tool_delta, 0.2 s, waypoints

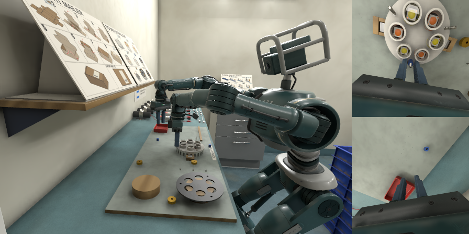R -79 293 1027, 0 100 1, -75 0 -66, 23. L 16 340 824, 0 100 -1, -5 -1 -100, 19. Base. Camera 392, 1 25 97, 100 -3 0

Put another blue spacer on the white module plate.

L500500499500500500508 B500500500
